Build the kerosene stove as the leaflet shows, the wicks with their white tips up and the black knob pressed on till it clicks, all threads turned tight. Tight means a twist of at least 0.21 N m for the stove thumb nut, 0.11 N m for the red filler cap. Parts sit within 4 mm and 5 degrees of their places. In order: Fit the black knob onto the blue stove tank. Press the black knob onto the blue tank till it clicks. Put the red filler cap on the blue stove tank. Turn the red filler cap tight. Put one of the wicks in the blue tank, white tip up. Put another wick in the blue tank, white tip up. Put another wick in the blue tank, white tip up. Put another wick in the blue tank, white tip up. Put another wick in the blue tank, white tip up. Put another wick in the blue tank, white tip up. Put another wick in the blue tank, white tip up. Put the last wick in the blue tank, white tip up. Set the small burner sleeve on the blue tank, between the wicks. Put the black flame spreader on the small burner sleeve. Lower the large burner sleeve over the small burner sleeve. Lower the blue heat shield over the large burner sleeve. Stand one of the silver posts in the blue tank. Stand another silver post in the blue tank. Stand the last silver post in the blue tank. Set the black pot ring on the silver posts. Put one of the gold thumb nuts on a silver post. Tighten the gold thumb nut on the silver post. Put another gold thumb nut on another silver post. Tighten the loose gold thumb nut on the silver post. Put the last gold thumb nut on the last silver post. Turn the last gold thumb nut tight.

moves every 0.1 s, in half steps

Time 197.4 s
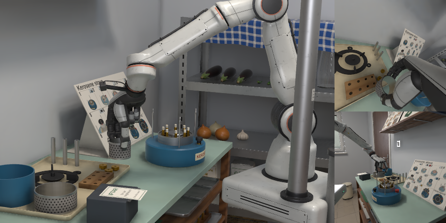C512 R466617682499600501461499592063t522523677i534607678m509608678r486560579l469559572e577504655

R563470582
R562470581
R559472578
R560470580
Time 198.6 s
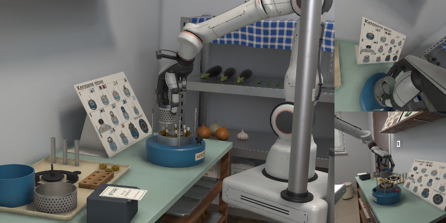C512 R506599735500600501462499592063t522523677i534607678m509608678r486560579l469559572e606502652

R540512554
R524522530
R510524511
R503516501
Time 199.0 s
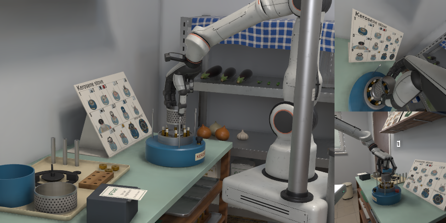C512 R512603743500600501462499592063t522523677i534607678m509608678r486560579l469559572e604502652

hold
hold
R500498500
hold
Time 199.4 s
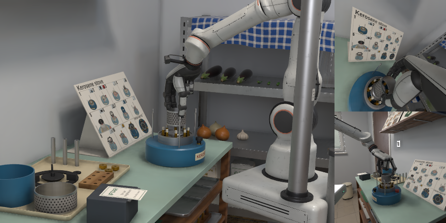C512 R512604743500600502462498592063t522523677i534607678m509608678r486560579l469559572e604502652

R500500500
hold
hold
R500498500
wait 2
R501510497
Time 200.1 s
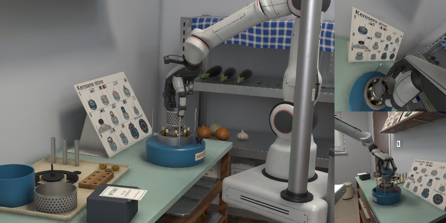C512 R512604743500600502462498592063t522523677i534607678m509608678r486560579l469559572e604502652

R500522496
R501526497
R502520499
R502512499
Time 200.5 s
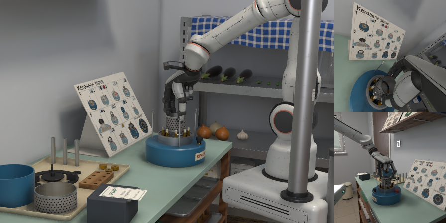C512 R512610742500600502462499592063t522523677i534607678m509608678r486560579l469559572e602501654

hold
hold
R503498501
hold
R503500501
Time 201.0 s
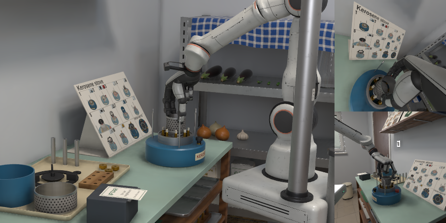C512 R512610742500600502462498592063t522523677i534607678m509608678r486560579l469559572e602501654

R501502502
R500504500
R500504500
R502504499
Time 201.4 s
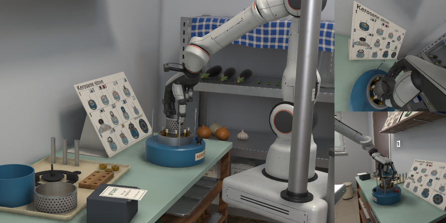C512 R511611743500600502462499592063t522523677i534607678m509608678r486560579l469559572e601501654

R502504499
R502506499
R503508501
R503510501
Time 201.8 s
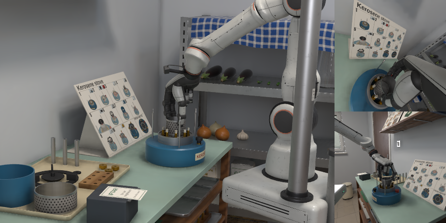C512 R512613743500600502462499592063t522523677i534607678m509608678r486560579l469559572e601501655

R500510500
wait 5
Rt501508499i500496500m500496499
R503498501t499500500i500499500m500499500
Rt500499500i500501500m500501500
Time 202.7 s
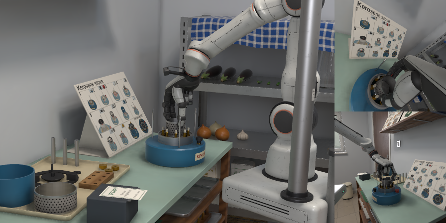C512 R511614743500600502462498592065t522522677i534607678m509608678r486560579l469559572e600501655

R502498499t500499500i500502500m500502500
Rt500499500i500503500m500503500
Rt500498500i500503500m500503500
Rt500493500i500508500m500508500r500500504l501498504
Rt500494500r500498505l500498504
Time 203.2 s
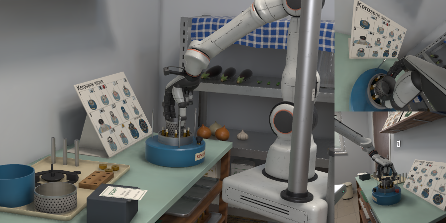C512 R512614742500600502462498592077t522517677i534614678m509616678r486560582l469558574e600501655

Rt500496500i500506500r500496506l501497508
R502488499r500498508l500499505
R502474499l501500505
R500468500r500501505l501500502
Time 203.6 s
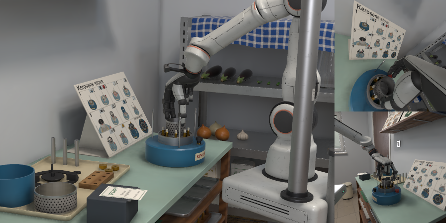C512 R512610742500600502462498592083t522514677i534618678m509618678r486557590l469557581e602501654

R500470500r500500503l501500502
R500482500t500501500r500500503l500500502
R502492499l500500502
Rl500499502
hold
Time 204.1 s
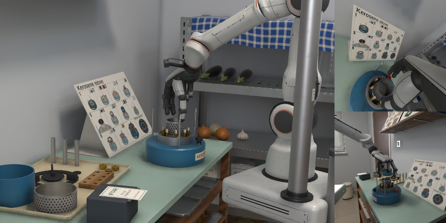C512 R511607742500600502462498592082t522515677i534618678m509618678r486557594l469556584e603502653

hold
Rt500498500i499503501m500497499l501500500
Rt499491501i496511502m498478490
Rt500480501i493519501m498457468
Rt500477499i492524498m500454445
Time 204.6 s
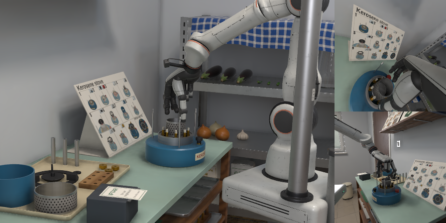C512 R512607742500600502462498592088t521500678i528635680m507582655r486557594l470556584e603502653

Rt501480497i492516497m501469447
Ri494509497
Rt500494499i497503499
Rm501499492
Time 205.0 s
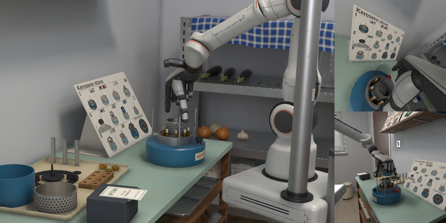C512 R512607742500600502462498592100t521484675i521649676m508562611r486557594l470556584e603502653

hold
hold
hold
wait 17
R499482498t500506502i500498501
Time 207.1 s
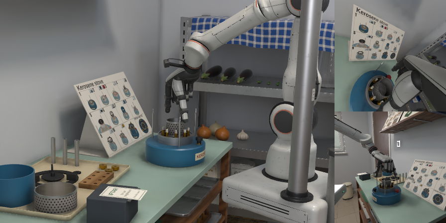C512 R512607742500600502462498592099t521484675i521647677m509561606r486557594l470556584e603502653

R496464496500498500500t500512501i500493501
R480450487500496500500t500516501i500488501
R463450476500494500500i500488500
R444466463500494500500t500510500i500488500
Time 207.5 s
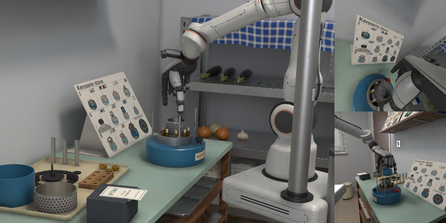C512 R507598739500600502460498591076t522500677i521634678m509561606r486557594l470556584e605502652

R428486453500494500500t500512500i500488500
R418506447500494500500t500513500i500488500
R415518446501492502500t500511500i500488500
R416526443499492503500t500509499i500488495
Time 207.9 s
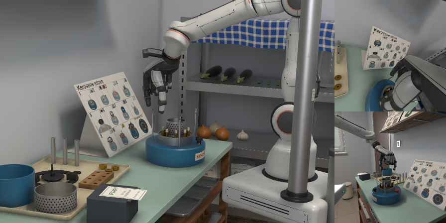C512 R489598728500600503455497589055t522514677i522618678m509561606r486557594l470556584e598501656

R420530446499492503500t500509494i500488488
R418534447499490503500t500510487i502488480
R417536445499490503500t500508486i502490484
R420534446499492503500t500503492i502490492
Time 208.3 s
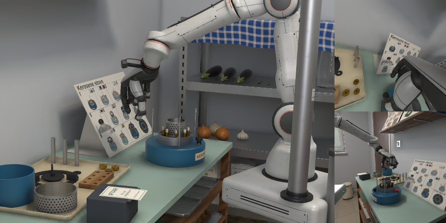C512 R471605716500600503450497586033t522527665i523601658m509561606r486557594l470556584e585503660

R421532448499492503500t501505490i501490498
R419532449500490504500t502510493i500494500
R418534447500490504500t502512494i500496500
R418534447502490504500
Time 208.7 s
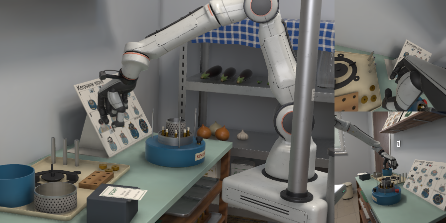C512 R452613704499600504444496583019t523537655i524592657m509561606r486557594l470556584e569507661

R420532446502490504500t499495501i500499499
R420532446500492504500t500498499i501496498m500500498r500500498l500500499
R419534449499492503500t501503500i500499500m500501500r499500500l500500501
R419536449499492503500t501505499i500498500m500501500r500500499l501500500
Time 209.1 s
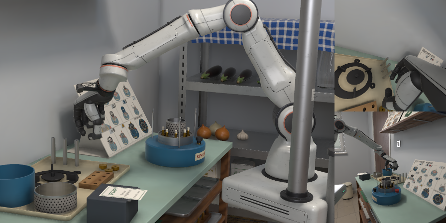C512 R434621692499600504439496579016t524538655i525589656m509561604r486557593l470556584e554514659

R421538448500492504500t501507498i501496499m500500497r500500497l500501497
R425544452500492504500t500502500i500501500m500500501r500500501l501500500
R431552456500492504500r500500501l500500501
R447558466500494504500r500500502
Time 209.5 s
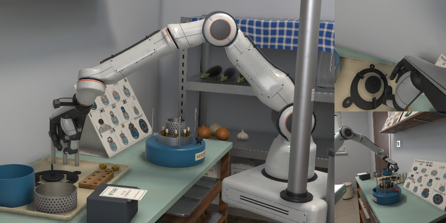C512 R417631681498600505435495575012t524543654i525590656m509562605r486557593l470556584e539525656

R462558477500494504500
R481546489
R494530496
R500514500
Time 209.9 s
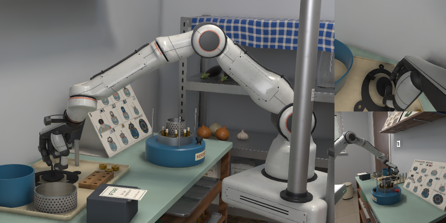C512 R411642677497600505433494574013t524542655i525591656m509562606r486557594l470556584e532532655

hold
hold
hold
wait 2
R503496501
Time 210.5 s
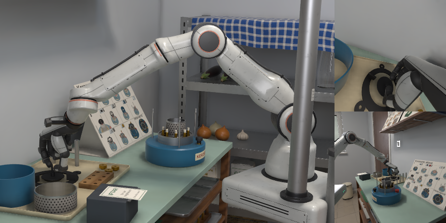C512 R411643677496600504433494574013t524542655i525591656m509562606r486557594l470556584e532532655

hold
R504496500
hold
hold
R499510503
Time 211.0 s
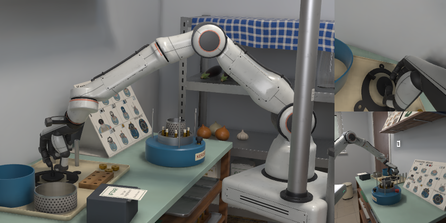C512 R412642677496600504433494574013t524542655i525591656m509562606r486557594l470556584e533532655

R497522504
R498526501
R502520499
R504512500
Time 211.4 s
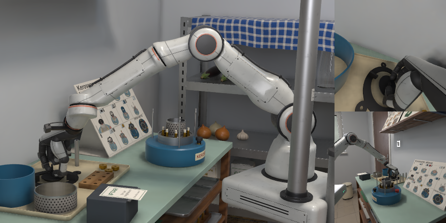C512 R411648678496600504433494574013t524542655i525591656m509562606r486557594l470556584e530535655

hold
hold
hold
R502498499
R502500499501498502500
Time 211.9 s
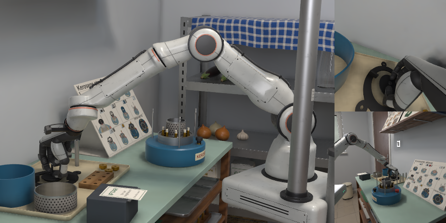C512 R411649678496600504432494573013t524542655i525591656m509562606r486557594l470556584e530535655

hold
R503498501500500500500
hold
hold
R502498499
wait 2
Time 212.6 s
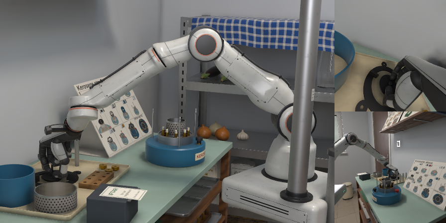C512 R411649678496600504432494573013t524543655i525591656m509562606r486557594l470556584e530535655

Rt500503500i500498500
Rt500506500i500495500
hold
Ri500495500
Rt500502500i500495500
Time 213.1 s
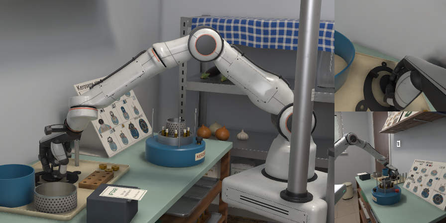C512 R411649678496600504432494573005t524548654i525586657m509562606r486557594l470556584e530535655

Ri500495500
Rt500502500i501495500
Rt500498500i500498500
Rt500501499i500498499m499500499r500500499
Rt501504498i501496497m500500495r500500496l500500497
